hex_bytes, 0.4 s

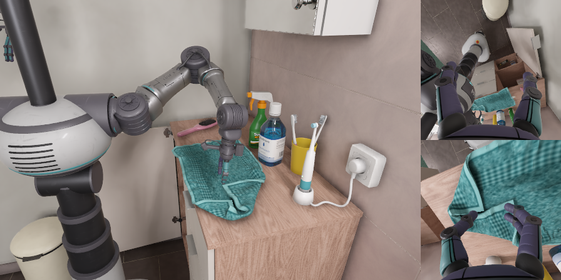R 31 394 595, -12 99 -4, -2 4 100, 35, tips 0 -23 96, 8 23 97, -8 23 97. L -576 102 827, 0 100 0, 25 0 97, 83, tips 0 50 96, 8 -49 97, -8 -49 97. Camera 1290, 0 43 90, 100 1 0

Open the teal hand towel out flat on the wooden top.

66B9909488D267658E8EB800800800800800800800800800800800800800800800000800800800800800800800800800
